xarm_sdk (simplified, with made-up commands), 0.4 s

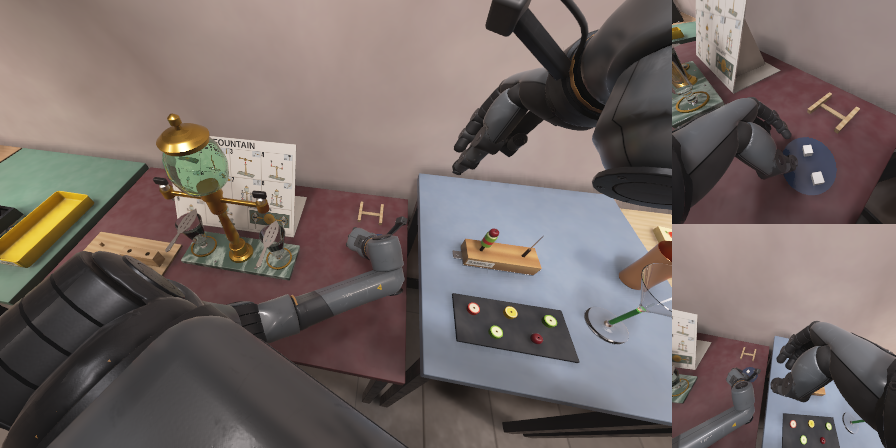R 445 50 523, -4 31 -95, 100 9 -1, 24, tips 17 26 124, 25 67 125, 6 67 125, -13 41 67. L 576 207 51, 51 -11 -85, -3 -99 11, 15, tips 17 -25 123, 25 -68 125, 6 -44 75, -13 -40 66. Camera 115 40 735, 53 33 -78, 53 -85 0
right.set_servo_cartesian([445.4, 49.7, 523.4, -179.3, -18.4, 94.9])
right.set_gripper_position(216)
right.move_thumb(17.2, 26.4, 123.6)
right.move_index(25.3, 67.0, 124.5)
right.move_middle(5.6, 67.5, 124.9)
right.move_ring(-13.1, 40.5, 67.0)
left.set_servo_cartesian([576.0, 207.3, 50.6, 172.8, -31.0, 2.1])
left.set_gripper_position(130)
left.move_thumb(16.9, -24.8, 123.4)
left.move_index(25.4, -68.0, 124.8)
left.move_middle(5.6, -43.9, 74.6)
left.move_ring(-13.1, -40.4, 66.2)

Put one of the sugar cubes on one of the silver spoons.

right.set_servo_cartesian([445.5, 49.7, 523.1, -179.3, -18.4, 94.8])
right.set_gripper_position(214)
right.move_thumb(17.1, 25.9, 123.8)
right.move_index(25.5, 67.1, 124.5)
right.move_middle(5.6, 67.7, 125.0)
right.move_ring(-13.3, 40.5, 66.2)
left.set_servo_cartesian([601.6, 203.5, 28.9, 172.5, -30.5, 5.0])
left.set_gripper_position(88)
left.move_thumb(16.0, -25.3, 123.4)
left.move_index(25.3, -65.7, 124.8)
left.move_middle(5.6, -43.9, 75.6)
left.move_ring(-13.1, -40.4, 67.2)
